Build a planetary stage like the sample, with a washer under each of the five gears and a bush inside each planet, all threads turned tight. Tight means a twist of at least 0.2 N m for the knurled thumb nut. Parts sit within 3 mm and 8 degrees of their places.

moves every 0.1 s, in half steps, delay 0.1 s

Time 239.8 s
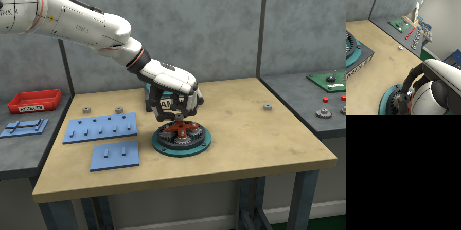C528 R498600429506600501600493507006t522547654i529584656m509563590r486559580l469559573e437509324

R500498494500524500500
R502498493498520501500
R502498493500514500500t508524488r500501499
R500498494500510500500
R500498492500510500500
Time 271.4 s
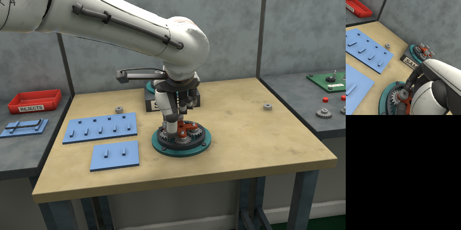C528 R493599417500600503488497599018t525540655i524597658m509562606r486557593l470556584e443502304

R495498543i500496498
R475498521i499500500
R465498499
R455498504t502504499
R458500497t503506499i500501500
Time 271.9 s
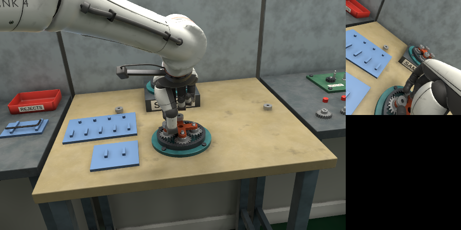C528 R489599422500600503488497599022t523534656i524592656m509562606r486557593l470556584e444502307

R481500462t503508498
R506500440t501505499
R525498470t500501500
R535498505t499499500
R545500506
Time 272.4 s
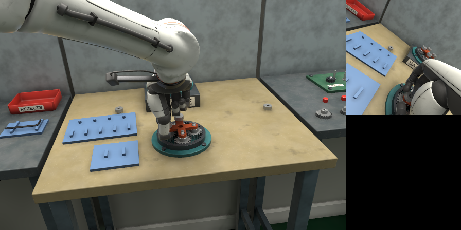C528 R490599416500600504488497599015t525542654i525595657m509562606r486557593l470556584e442501303

R539498506i499497499
R519498530i500495499
R495496543t500499500i500496499
R477498521
R465500499i500501500
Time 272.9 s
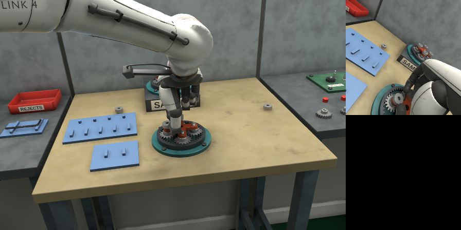C528 R493599422500600503488497599019t522537655i524592656m509562606r486557593l470556584e446503308

R454500505t503504500
R456500500
R482500466t503508499
R507500444t501506499
R527498470t500501499
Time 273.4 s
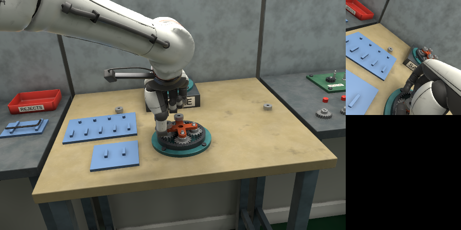C528 R487599416501600504489497599014t525542655i525592656m509562606r486557593l470556584e441501302

R535498501t499498500
R543498507
R537500506
R518498526
R496498536i500497500
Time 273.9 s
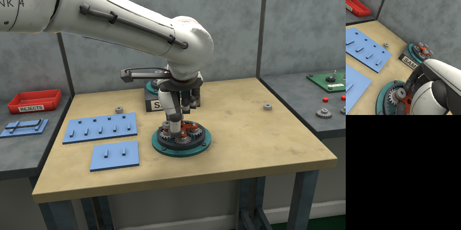C528 R495599419500600503489497599016t524540655i525593656m509562606r486557593l470556584e446503307

R478498518
R467498501i499500500
R457498502t502503500i500501500
R457500495t503505499
R478500465t504507499
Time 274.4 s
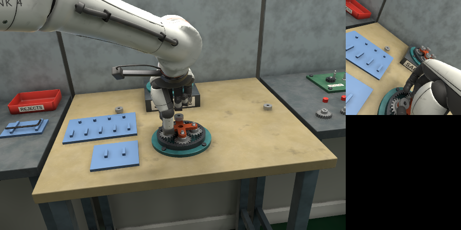C528 R487599421500600503488497599019t523538655i524593657m509562606r486557593l470556584e443502306

R505500449t502505499
R527498476t500501500
R536498503t499499500
R543500507i499499500
R539498508
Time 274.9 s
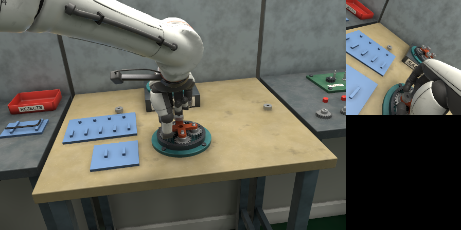C528 R492599417500600503488497599017t524541655i524596657m509562606r486557593l470556584e444502304

R518498526i500496499
R496498536
R478498518
R467498501
R457498502i500501500
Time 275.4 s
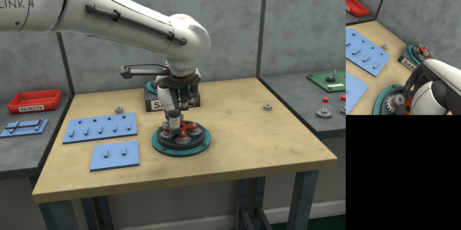C528 R492599421500600503488497599019t521537655i524592656m509562606r486557593l470556584e445503307

R459500495t504504499
R478500467t505507499
R505500451t502504499
R526498474t500501500
R535498501t499499500
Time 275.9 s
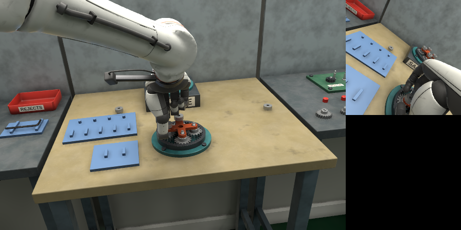C528 R488599415500600504489496599015t526542654i524594657m509562606r486557593l470556584e441501302

R541500505
R537500506i499497499
R518500526
R496498538i500496499
R477498521i500499500
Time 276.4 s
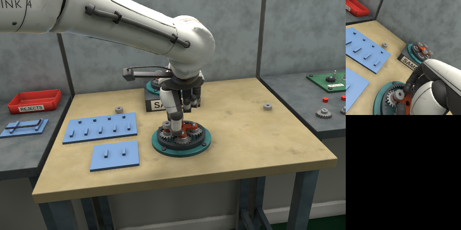C528 R494599420500600503488497599015t525540655i524592656m509562606r486557593l470556584e446503307

R467498501i500501500
R457496502
R466500503502496499500t503505499
R502502491504482501500t504507498
R530506479507470502500t502507498
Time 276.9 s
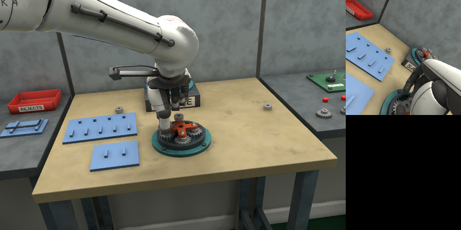C528 R488599421500600504482496598018t526539655i524593656m509562606r486557593l470556584e444502307

R525504487505466503500t500505499
R507500496501466502500
R499498498500468500500t499500500
R499498498500474500500
R500498500498486501500t498498500
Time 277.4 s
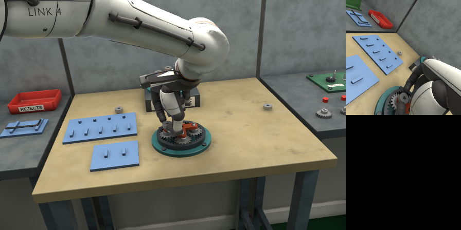C528 R491600420498600507456493590014t526542654i524593656m509562606r486557593l470556584e450505311

hold
R499498498
hold
R499500498501494502500
R498498499502482501500
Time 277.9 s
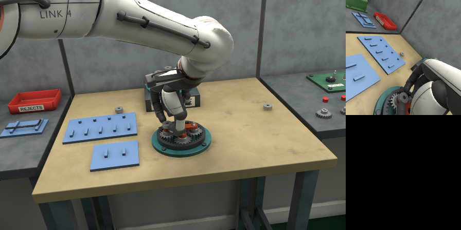C528 R491600420498600506452494588016t524541654i524593656m509562606r486557593l470556584e452507313

R498500499500476500500
hold
R499500498500496500500
hold
hold
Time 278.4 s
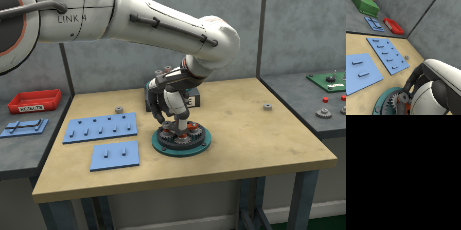C528 R491600420497600506442494581016t524541654i524593656m509562606r486557593l470556584e454509315

Rt500505501i500496501
hold
Ri500495500
Rt500499500i501494500
R498498501t500498499
Rt500501498i500497498m500500499
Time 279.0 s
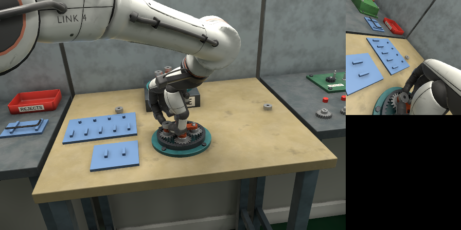C528 R491600420497600506442494581011t524543655i525588657m509562606r486557593l470556584e454509315

Rt501513494i502489493m500500496r500500497l500500498
Rt503523490i504481489m500499495r500500496l501500496
R499498498500504500500t503527488i505478488m500500495r500500496
R499496498500512500500m500500495r500500496l501501496
R498496499500518500500t502527487i499477487m500500496r500500496l501501497
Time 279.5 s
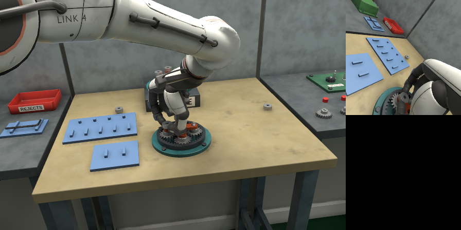C528 R491600420497600505443494582008t526544654i531585656m509561601r486557590l470556581e454509315

R499496502502520499500t503526487i491483490m500500496r500501496l501501497
R501498502500494500500t504525488i493482490m500500496r500501496l500501497
Rt502524489i500479488m500500496r500501496l500501497
Rt501523489m500500496r499501496l500501497
Ri504479487m500501496r499501497l500501497
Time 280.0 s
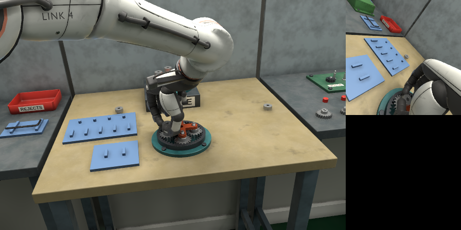C528 R489600419497600505447494584001t528549653i526581655m509562594r486558584l470558576e452507313

hold
Rm500502498r500502498l500501498
R502500499
hold
Rr499502499
